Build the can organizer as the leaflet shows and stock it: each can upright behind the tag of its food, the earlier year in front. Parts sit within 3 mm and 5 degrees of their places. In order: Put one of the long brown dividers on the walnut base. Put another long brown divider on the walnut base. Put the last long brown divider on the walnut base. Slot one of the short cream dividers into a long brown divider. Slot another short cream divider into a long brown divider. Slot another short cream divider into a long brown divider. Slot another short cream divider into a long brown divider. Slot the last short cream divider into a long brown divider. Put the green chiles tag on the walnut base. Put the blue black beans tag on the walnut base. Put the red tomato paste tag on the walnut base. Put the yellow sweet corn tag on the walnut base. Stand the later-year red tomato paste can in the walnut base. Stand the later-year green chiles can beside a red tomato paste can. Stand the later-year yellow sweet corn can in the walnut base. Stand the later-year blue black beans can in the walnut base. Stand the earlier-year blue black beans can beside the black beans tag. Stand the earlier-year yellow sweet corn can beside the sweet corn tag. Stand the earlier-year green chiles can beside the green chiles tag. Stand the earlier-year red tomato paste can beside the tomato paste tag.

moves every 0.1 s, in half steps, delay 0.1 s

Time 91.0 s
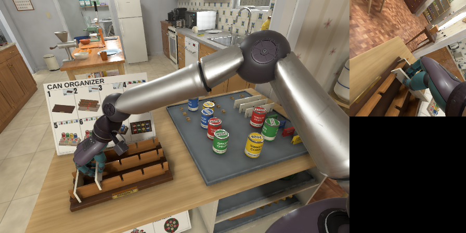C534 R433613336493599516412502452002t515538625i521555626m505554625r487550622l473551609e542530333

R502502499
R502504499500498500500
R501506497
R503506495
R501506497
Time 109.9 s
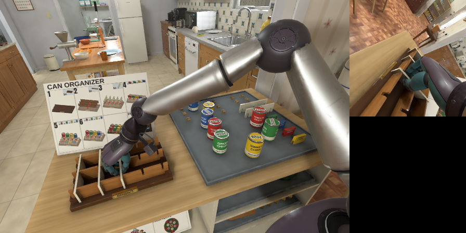C534 R449621341493599515412502452002t516538624i521555626m504553626r487550621l473551609e552526338

hold
Rt499506498i500495498r500499500
Rt500499500i500499500m500499500r500500501
Rt500498500i500502500m500502500r500502500l500502500
Rt500496500i500504500m500505500r500504500l500505500
R504500499t500492500i500511500m500510500r500510500l500515500
Rt500494500i500508500r501508499l499516501
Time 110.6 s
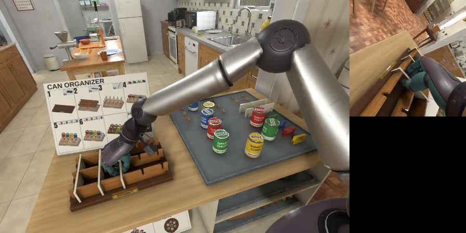C534 R449621341493599515412502452011t516533625i521560626m504558626r487554622l473556609e552527338

Rt500497500i500504500m500505500r501508499l500513500
Rr500506500l501508499
R502488499i500498500l501505499
R502468499
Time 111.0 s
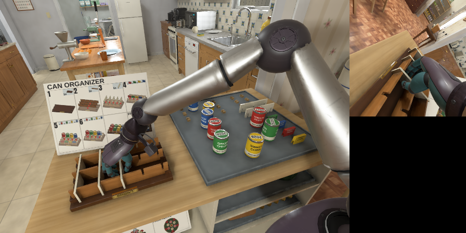C534 R449621341493599515412502452019t516530625i521564626m504563626r487563621l473569608e552526338

R508440504t499499500i500501500m500502500r500502500l499501500
R521412512l499498501
R546404531500506500500l499497501
R582414555500514500500
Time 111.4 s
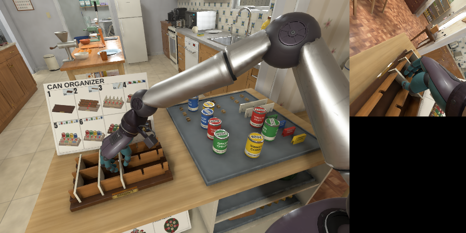C534 R451610343493599515412501452021t515529625i521565626m504565626r487565621l472569609e557522335

R612438576500526500500
R632464591500538500500
R643482598500546500500
R646494601500552500500
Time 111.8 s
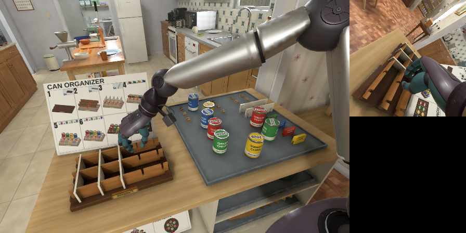C534 R469603356495599516406501467021t515529625i521565626m504565626r487565621l472567609e572513332

R648498602500554500500
R649498604500554500500
R649498604500554500500
R648498602500554500500
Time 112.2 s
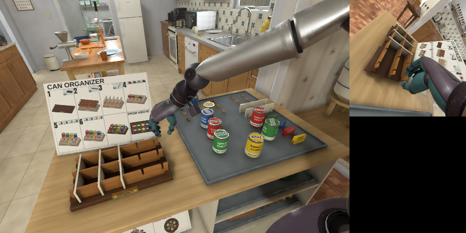C534 R491603372500599517400501495021t515529625i521565626m504565626r487565621l472567609e584508326

R648500602502554499500
R648500602502554499500
R649498604502554499500
R649498604500554500500
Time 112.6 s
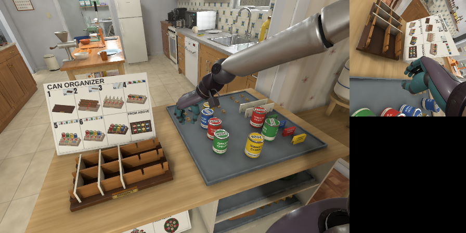C534 R514603387505599516403501524021t515529625i521565626m504565626r487565621l472567609e592505321

R647498605500554500500
R649498604500554500500
R647498605502554499500
R648498602502554499500
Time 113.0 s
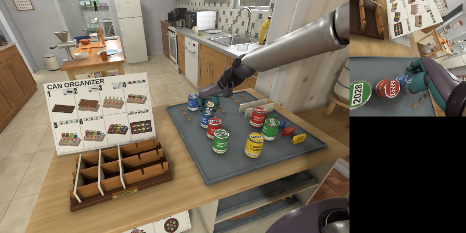C534 R536603404509599514413500550021t515529625i521565626m504565626r487565621l472567609e595505320

R649500604502554499500
R649498604502554499500
R646498603502554499500
R646498601502554499500
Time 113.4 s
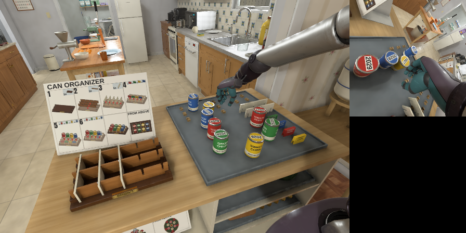C534 R559603420512599512431500572021t515529625i521565626m504565626r487565621l472567609e596507323

R638500597500550500500
R629500589500546500500
R613502580502536499500
R598506566502524499500
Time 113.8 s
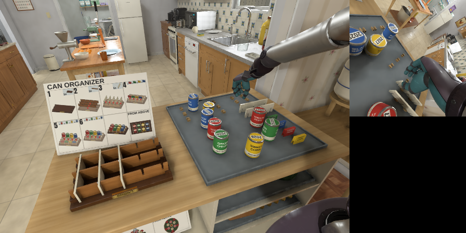C534 R579603434515599508451500587021t515529625i521565626m504565626r487565621l472567609e597510330

R579512552502514499500
R556520536
R535520522
R518514511
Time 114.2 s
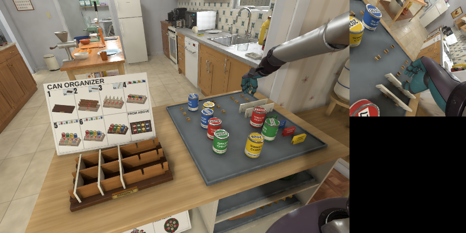C534 R589606441515599507457500590021t515529625i521565626m504565626r487565621l472567609e600514335

hold
hold
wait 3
R499500498
R497500497
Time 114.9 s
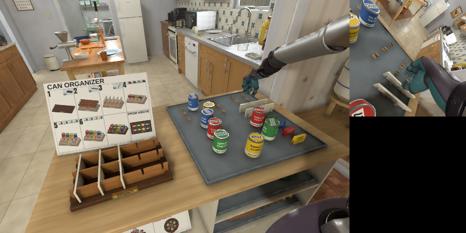C534 R590606442515599508457500590021t515529625i521565626m504565626r487565621l472567609e600515336

hold
hold
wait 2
R501514497
R501532497
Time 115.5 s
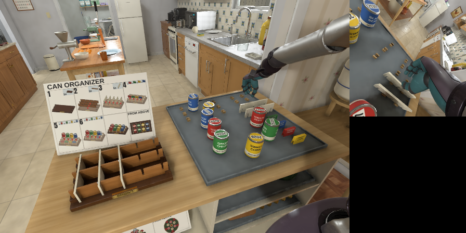C534 R590607442515599508457500590021t515529625i521565626m504565626r487565621l472567609e600515336

R501552497
R499564498
R500564500
R499560498
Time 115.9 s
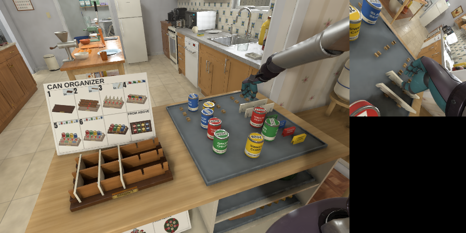C534 R590614442515599508457500590021t515529625i521565626m504565626r487565621l472567609e601518339

R501548497
R501536497
R501522497
hold
